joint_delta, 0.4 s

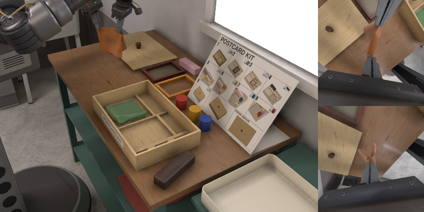R joints 112 10 -117 81 -58 35 51, 571 -62 224, -11 23 -97, -91 -42 0, 2. L joints 108 15 -101 102 -66 9 115, 526 36 224, 11 -24 -97, -90 -43 0, 2. Torso joints 736. Base. Camera -274 -1251 842, 55 60 -59, 74 -68 0

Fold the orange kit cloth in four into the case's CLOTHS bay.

R500502500501500499500498 L501498501499499500501503 B500500379
